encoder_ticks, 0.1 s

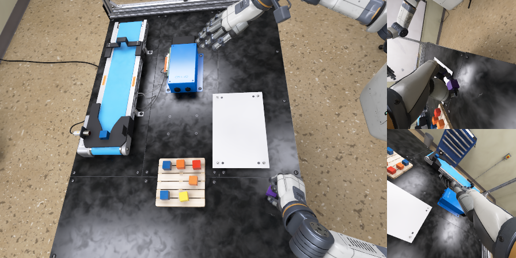R joints 102 26 -58 79 -116 105 -136, 528 -111 225, 0 0 -100, 100 0 0, 28, tips 56 104 75, 26 140 101, 5 153 102, -17 145 98, -40 123 85. L joints 62 67 -41 88 118 -95 -102, 431 272 63, 41 -17 -90, 44 90 3, 10, tips 15 -29 124, 15 -64 126, 7 -44 65, -10 -41 57, -22 -41 52. Torso joints 412. Camera 562 393 753, 13 -42 -90, -99 -4 -13
3212,2344,1391,2952,724,3240,496,28,56,104,75,26,140,101,5,153,102,-17,145,98,-40,123,85,2758,2811,1586,3044,3387,966,888,10,15,-29,124,15,-64,126,7,-44,65,-10,-41,57,-22,-41,52,412

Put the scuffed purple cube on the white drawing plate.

3212,2344,1391,2952,724,3240,496,29,55,103,75,26,143,97,5,153,102,-17,145,98,-40,123,85,2757,2811,1585,3044,3387,966,887,0,16,-46,119,18,-46,120,7,-45,63,-10,-41,57,-21,-41,51,412
